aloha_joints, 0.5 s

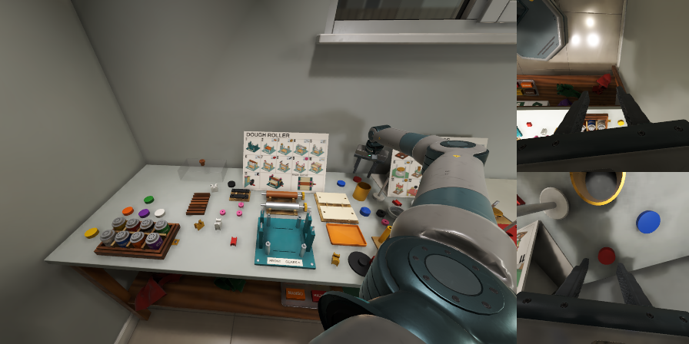R joints 84 86 -99 51 -89 65 -143, 405 -950 57, 9 -24 -97, 94 34 0, 58. L joints 73 82 -45 131 101 -98 20, 435 405 270, 23 -13 -97, 50 87 1, 58. Torso joints 670. Base. Head -36 36. Camera 124 -53 611, 65 -47 -59, -59 -81 0
[1.268, 1.426, -0.783, 2.281, 1.768, -1.715, 0.346, 0.45, 1.464, 1.501, -1.732, 0.885, -1.561, 1.139, -2.502, 0.46, 0.670, 0.000, 0.000, 0.000, -0.627, 0.627]

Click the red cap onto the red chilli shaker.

[1.268, 1.426, -0.784, 2.281, 1.768, -1.716, 0.346, 0.45, 1.417, 1.464, -1.758, 0.853, -1.523, 1.095, -2.497, 0.46, 0.670, 0.000, 0.000, 0.000, -0.624, 0.627]
